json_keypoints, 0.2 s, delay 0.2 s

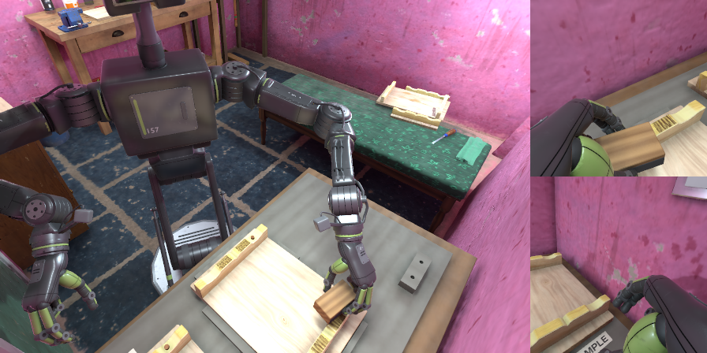R 563 -242 178, 41 30 -86, 84 -50 23, 56, tips 15 11 124, 23 82 125, 7 82 126, -10 40 66, -22 39 60. L 666 279 115, 16 -42 -89, -93 -36 1, 44, tips 15 -16 124, 23 -74 125, 6 -75 125, -10 -42 56, -22 -42 51. Base. Camera 910 17 797, -68 24 -69, 32 95 1
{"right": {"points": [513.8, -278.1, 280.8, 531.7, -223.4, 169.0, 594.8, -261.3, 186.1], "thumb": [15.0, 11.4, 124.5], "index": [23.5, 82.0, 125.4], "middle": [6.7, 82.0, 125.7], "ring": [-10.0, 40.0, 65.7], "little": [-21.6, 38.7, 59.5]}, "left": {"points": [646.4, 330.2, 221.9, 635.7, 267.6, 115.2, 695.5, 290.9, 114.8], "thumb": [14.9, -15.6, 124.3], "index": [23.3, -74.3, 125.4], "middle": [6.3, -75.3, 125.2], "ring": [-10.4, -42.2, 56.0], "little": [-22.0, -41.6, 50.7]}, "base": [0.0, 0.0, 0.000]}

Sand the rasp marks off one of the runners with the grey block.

{"right": {"points": [513.7, -279.4, 280.5, 531.5, -224.3, 168.8, 595.0, -262.4, 185.9], "thumb": [15.2, 11.2, 124.5], "index": [23.6, 82.4, 125.6], "middle": [6.7, 81.9, 125.8], "ring": [-10.0, 40.0, 65.9], "little": [-21.6, 39.2, 59.7]}, "left": {"points": [690.8, 275.3, 219.7, 697.6, 214.6, 113.5, 739.7, 240.9, 112.8], "thumb": [17.0, -44.0, 118.1], "index": [21.8, -58.9, 122.1], "middle": [6.0, -61.9, 121.6], "ring": [-10.6, -42.4, 55.8], "little": [-21.7, -41.5, 50.6]}, "base": [-0.1, 0.0, 0.000]}
